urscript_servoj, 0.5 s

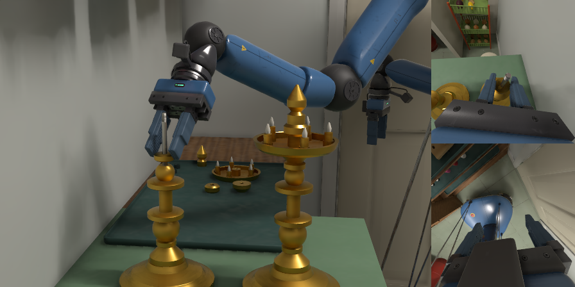R joints 0 -26 132 0 -106 0, 272 -215 843, 0 0 -100, 0 -100 0, 94. L joints 58 33 82 -27 -78 -145, 348 821 1012, -8 70 -71, 99 11 0, 32. Torso joints 693. Base. Camera -180 1589 1230, 48 -85 -22, -87 -49 0
servoj([-0.0014, -0.4480, 2.2988, 0.0001, -1.8511, 0.0014]) # right
rq_move(0) # right
servoj([1.0046, 0.5728, 1.4280, -0.4679, -1.3624, -2.5239]) # left
rq_move(169) # left
set_torso([0.693])
set_base([0.000, 0.000, 0.0000])

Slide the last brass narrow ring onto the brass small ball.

servoj([-0.0022, -0.4478, 2.2986, -0.0001, -1.8511, 0.0021]) # right
servoj([1.0045, 0.5664, 1.4124, -0.4699, -1.3453, -2.5131]) # left
rq_move(126) # left
